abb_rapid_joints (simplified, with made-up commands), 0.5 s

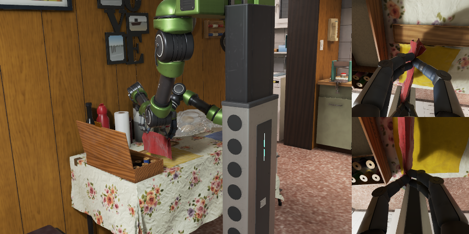R joints -12 -8 126 42 -99 122, 388 -71 148, 0 7 -100, -9 -99 -7, 0, tips 0 -9 144, 12 3 146, -12 3 146. L joints -27 29 79 33 -92 118, 568 -89 147, 1 7 -100, -10 -99 -7, 0, tips 0 12 144, 12 0 145, -12 -1 145. Torso joints 634. Base. Camera -792 1241 647, 64 -74 -22, -76 -65 -3
T_ROB_R: MoveAbsJ [-12.1,-8.0,126.2,42.2,-99.0,121.7], v10, fine, tool0;
T_ROB_R: g_MoveTo 0.0;
T_ROB_R: Set_thumb [0.0,-9.1,144.5];
T_ROB_R: Set_index [11.5,3.0,146.4];
T_ROB_R: Set_middle [-11.5,2.9,145.7];
T_ROB_L: MoveAbsJ [-27.5,29.4,78.6,32.8,-92.4,117.9], v10, fine, tool0;
T_ROB_L: g_MoveTo 0.0;
T_ROB_L: Set_thumb [0.0,11.7,143.6];
T_ROB_L: Set_index [11.5,0.3,145.0];
T_ROB_L: Set_middle [-11.5,-0.9,145.1];
Set_torso [633.8];
Set_base [0.0,0.0,0.0];

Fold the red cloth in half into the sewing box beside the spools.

T_ROB_R: MoveAbsJ [-12.5,2.4,114.3,47.8,-94.7,120.6], v150, fine, tool0;
T_ROB_R: Set_thumb [0.0,11.9,132.8];
T_ROB_R: Set_index [11.5,-14.7,136.9];
T_ROB_R: Set_middle [-11.5,-12.1,137.0];
T_ROB_L: MoveAbsJ [-22.7,38.8,64.4,27.9,-92.5,111.9], v150, fine, tool0;
T_ROB_L: g_MoveTo 0.3;
T_ROB_L: Set_thumb [0.0,-5.9,135.4];
T_ROB_L: Set_index [11.5,14.0,137.7];
T_ROB_L: Set_middle [-11.5,13.2,137.6];
